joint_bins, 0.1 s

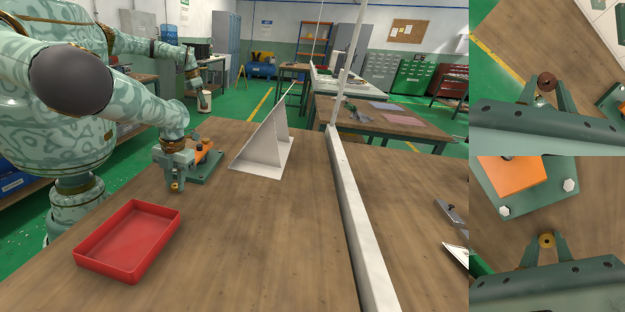R joints 93 37 -116 113 -126 78 -8, 395 -159 22, 0 -1 -100, 91 -41 0, 29. L joints 74 73 -74 126 93 -98 -81, 438 337 143, 33 8 -94, 25 -97 0, 35. Torso joints 355. Base. Camera 523 -742 425, 6 89 -46, 100 -4 6

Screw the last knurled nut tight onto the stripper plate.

133 129 128 131 132 130 120 52 128 128 128 128 128 128 128 59 128 128 128 128
